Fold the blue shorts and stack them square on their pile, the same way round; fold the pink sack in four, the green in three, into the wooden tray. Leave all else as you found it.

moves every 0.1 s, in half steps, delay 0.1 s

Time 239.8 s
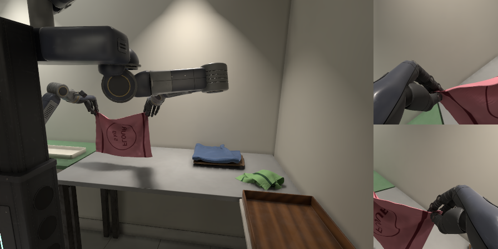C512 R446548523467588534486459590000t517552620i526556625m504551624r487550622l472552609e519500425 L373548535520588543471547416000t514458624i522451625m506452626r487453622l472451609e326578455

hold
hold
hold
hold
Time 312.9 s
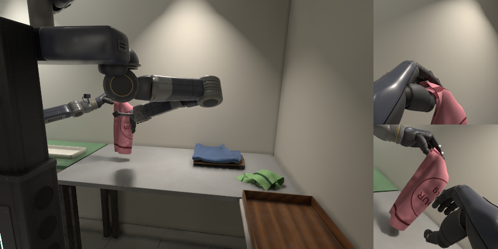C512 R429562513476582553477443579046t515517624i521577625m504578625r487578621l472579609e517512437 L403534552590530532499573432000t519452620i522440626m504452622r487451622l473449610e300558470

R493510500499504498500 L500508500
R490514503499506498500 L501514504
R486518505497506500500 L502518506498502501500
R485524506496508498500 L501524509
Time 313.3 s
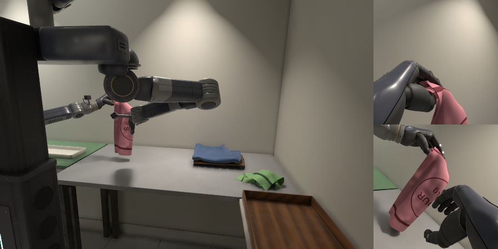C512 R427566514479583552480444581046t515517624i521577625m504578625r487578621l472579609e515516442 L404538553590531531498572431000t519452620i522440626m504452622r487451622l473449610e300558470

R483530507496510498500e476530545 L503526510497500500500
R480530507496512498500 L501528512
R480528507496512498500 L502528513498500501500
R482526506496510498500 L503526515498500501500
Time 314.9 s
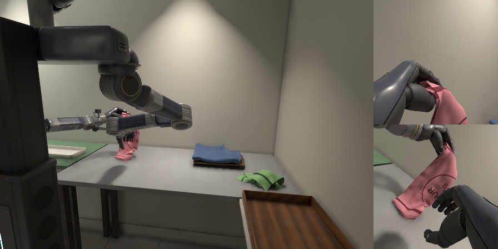C512 R413589522499591542503458590046t515517624i521577625m504578625r487578621l472579609e491541466 L408561573590535528497567426000t519452620i522440626m504452622r487451622l473449610e313560479

R486522508494506499500e475510516 L504524522498500501500
R486520508494506499500 L505524521497500500500
R489518508496506498500 L505526521496498501500
R489520508497506500500 L505526521
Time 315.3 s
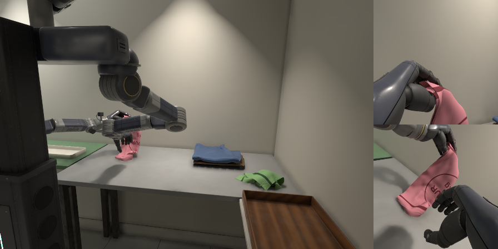C512 R410594524502592539507461592046t515517624i521577625m504578625r487578621l472579609e485544468 L409567579589536527497565424000t519452620i522440626m504452622r487451622l473449610e318559482

R486520508497504500500 L504524522498500501500
R487518509496504498500 L504524522
R489518508494504499500 L505524521498500501500
R490516507496504501500 L506522518
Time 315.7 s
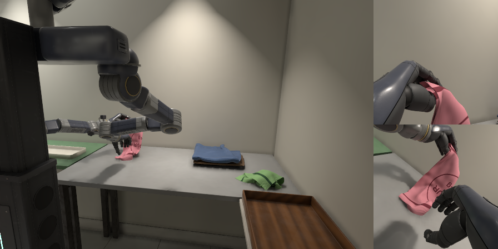C512 R408598526504593535510464593046t515517624i521577625m504578625r487578621l472579609e480547470 L410573583589537527496565424000t519452620i522440626m504452622r487451622l473449610e323557486

R492512506 L503516515
R494508502497502500500 L501512509
R497506502 L501508504498500501500
L501502502
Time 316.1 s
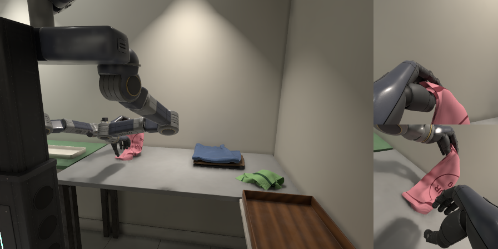C512 R407601527504594533511466593046t515517624i521577625m504578625r487578621l472579609e478548471 L410576586589537526496564423000t519452620i522440626m504452622r487451622l473449610e327556489

hold
L500498497
hold
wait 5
B504500500
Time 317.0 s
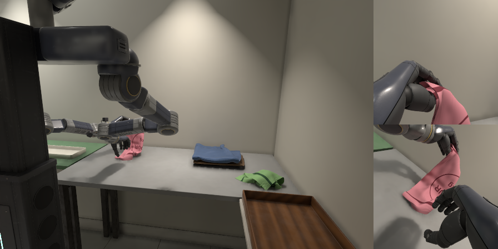C512 R407601527504594534511466593046t515517624i521577625m504578625r487578621l472579609e478548471 L410576586589537526496564423000t519452620i522440626m504452622r487451622l473449610e327556489

B513500500
B524500500
B531500500
B529500500
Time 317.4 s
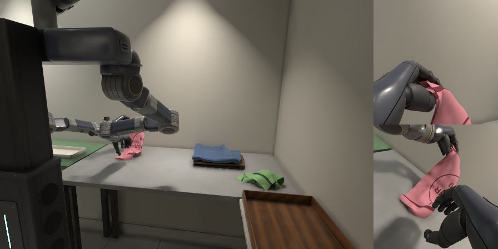C512 R408601536504594534511466593046t515517624i521577625m504578625r487578621l472579609e479548479 L412576595589537526496564423000t519452620i522440626m504452622r487451622l473449610e329555498

B519500500
L499490488
hold
hold
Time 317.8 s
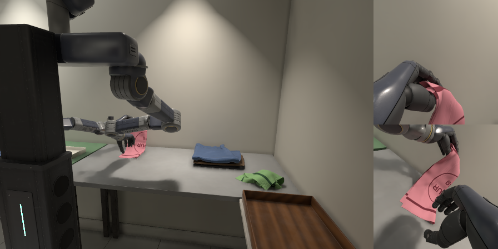C512 R409601541504594534511466593046t515517624i521577625m504578625r487578621l472579609e480548484 L413576600589537526496564423000t519452620i522440626m504452622r487451622l473449610e329556502

hold
hold
hold
hold
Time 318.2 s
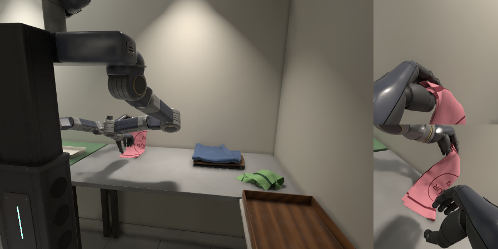C512 R409601541504594533511466593046t515517624i521577625m504578625r487578621l472579609e480548484 L413576600589537526496564423000t519452620i522440626m504452622r487451622l473449610e330556502

hold
hold
hold
hold
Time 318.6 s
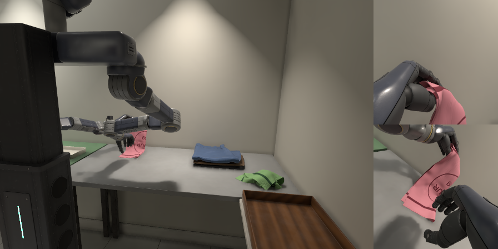C512 R409601540504594534511466593046t515517624i521577625m504578625r487578621l472579609e480548484 L412576600589537526496564423000t519452620i522440626m504452622r487451622l473449610e329556502

hold
hold
hold
R504498502497498500500
R506500508496496501500l500501500
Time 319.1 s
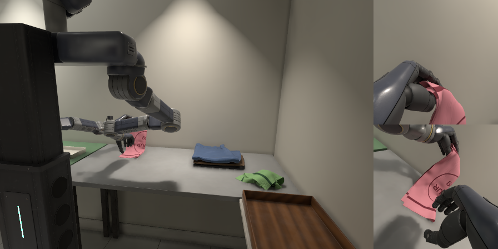C512 R409601541504594533511467594046t515517624i521577625m504578625r487578621l472579609e480548484 L412576600589537526496564423000t519452620i522440626m504452622r487451622l473449610e329556502

R511502515493494500500
R513506518488492501500
R517506523486488501500
R519508526486486501500t500499500r500501500
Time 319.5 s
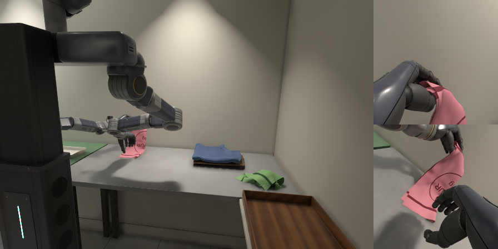C512 R411602544502596526506474596046t515517624i521577625m504578625r487578621l472580609e484544484 L412576600589537526496564423000t519452620i522440626m504452622r487451622l473449610e329556502

R518510529486488501500e518472507
R517512527486488501500i500501500m500501500e510472510
R514512527487490502500e507476510
R514512527488490501500
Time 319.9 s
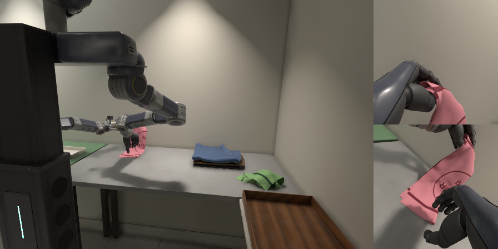C512 R415605551500599514496486599047t515516624i521578625m504578625r487579621l472580609e487539486 L412576600589537526496564423000t519452620i522440626m504452622r487451622l473449610e329556502

R514514527487490499500
R514516527487490499500
R514516529489490498500
R513518528490490500500
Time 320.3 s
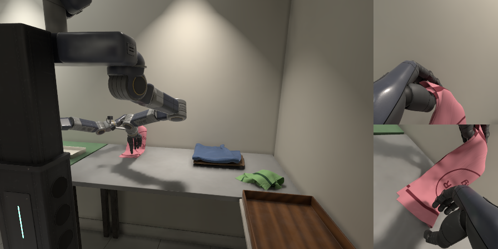C512 R418609556499600506489494599048t515516624i521578625m504579625r487579621l472580609e486535488 L412576600589537526496564423000t519452620i522440626m504452622r487451622l473449610e329556502

R509520523493492500500
R505524514494494499500e484494512
R504524505
R502520499
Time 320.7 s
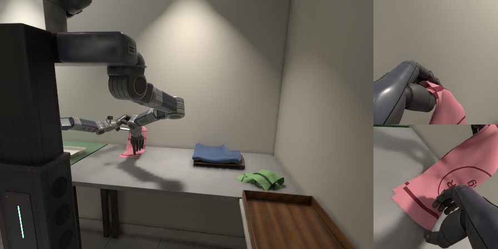C512 R420614561500600500484500599048t515516624i521578625m504579625r487579621l472580609e483534490 L412576600589537526496564423000t519452620i522440626m504452622r487451622l473449610e329556502

R499518496
R499512498
hold
R500500497
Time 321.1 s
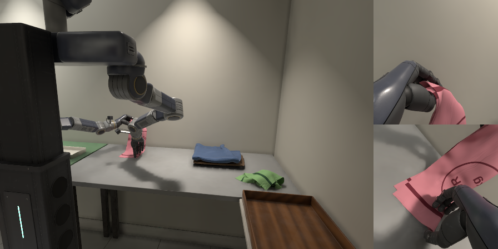C512 R420617561500600500484500599048t515516624i521578625m504579625r487579621l472580609e482536490 L413576600589537526496564423000t519452620i522440626m504452622r487451622l473449610e329556502

hold
hold
R500500497
R500506497
R500510500
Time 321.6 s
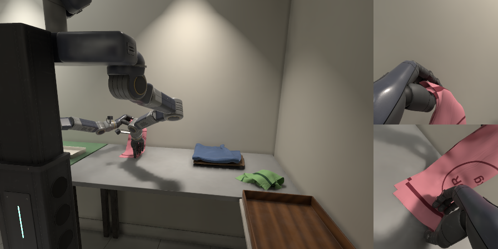C512 R420618561500600500484500599048t515516624i521578625m504579625r487579621l472580609e482536490 L412576600589537526496564423000t519452620i522440626m504452622r487451622l473449610e329556502

R499512498
R500512497
R500514497
R500512497i500501501
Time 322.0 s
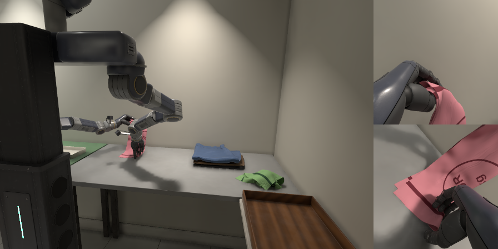C512 R420619561500600501484499599047t515515624i521577625m504578624r487579621l472580609e482537490 L412576599589537526496564423000t519452620i522440626m504452622r487451622l473449610e329556502

R500510497m500501501
R500508497t501500500i499502501
R501508494t501500500
Rm501502502
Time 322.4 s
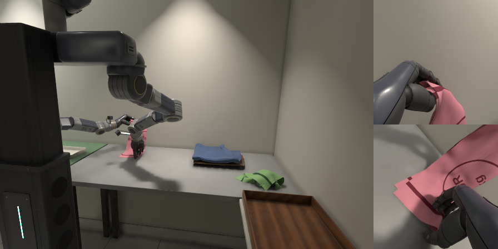C512 R419619561500600501484499599047t515515624i521577625m504577625r487579621l472580609e482537490 L413576600589537526496564423000t519452620i522440626m504452622r487451622l473449610e330556502

hold
Ri500503500m501503501
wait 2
Rt500503500i500499500m500500501r500494500l500494500
Rt500508499i500496500m500498500
Rt501515498i500492499m500496500r500495500
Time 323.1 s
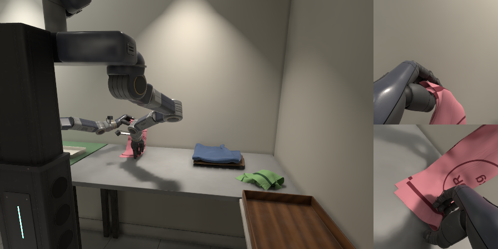C512 R420619561500600501484499599044t515518624i521577625m504577625r487574622l472575609e482538490 L412576600589537526496564423000t519452620i522440626m504452622r487451622l473449610e329556502

R501506494t501523495i500487498m500493499r500497500l501498500
R501506494t501519495i500487498m500492499r500497500l501497500
R501506494t499489502i500504501m500501501r500503500l500503500
R501506494i501507502m500501502r500502500l500502500
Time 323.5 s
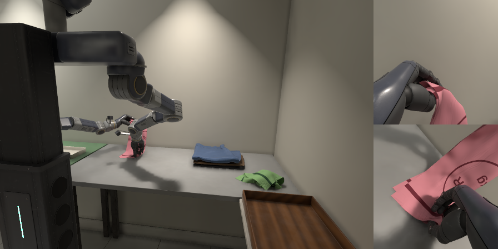C512 R420619561500600501484499599015t516538620i521566624m504570624r487571621l473573609e482538490 L412576600589537526496564423000t519452620i522440626m504452622r487451622l473449610e329556502

Rt499485503i501508502m500502502
R499508496t500499501i500504501m500502501r500496500l500496500
R500510497t500507499i500499500m499500500r500494500l500494500
Rt501512498i500496499m500499499
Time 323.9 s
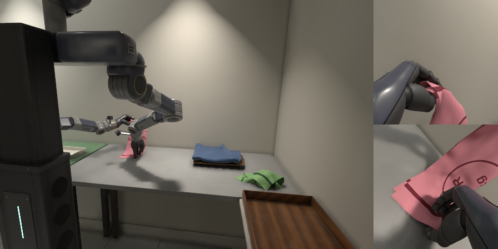C512 R420619561500600501484499599034t515522624i521570625m504571625r487571622l472573609e482538490 L412576600589537526496564423000t519452620i522440626m504452622r487451622l473449610e329556502

R500508497t501513497i500495499l500497500
Rt501515496i500492499m500497500r500498500
Rt501514496i500492499m500496500l500498500
Rt502517494i500489497m500494499r500498500
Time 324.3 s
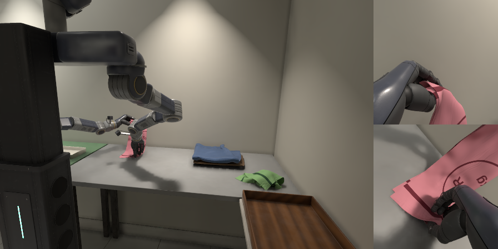C512 R419619562500600501484499599009t516541620i521563624m504568624r487567622l472569609e482538490 L412576600589537526496564423000t519452620i522440626m504452622r487451622l473449610e329556502

R501508492t501510497m500495500r500496500l500497500
Rt500502500i500496499r500496500l500496500
Rt499496502i500498500m500499501r500497500l500496500
R501508494t499493503i500499501r500497500l500497500
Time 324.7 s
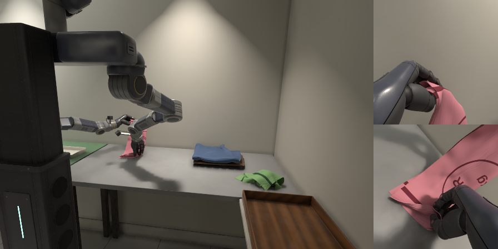C512 R420619561500600501484499599000t517547619i521560623m504563623r487563622l472565609e482538490 L412576600589537526496564423000t519452620i522440626m504452622r487451622l473449610e329556502

Rt499492503i500500501m500501501l500498500
Ri500502501
Rt499493502i500503501r500501500l500501500
R501508494i500505502m500503502r500499500l500499500
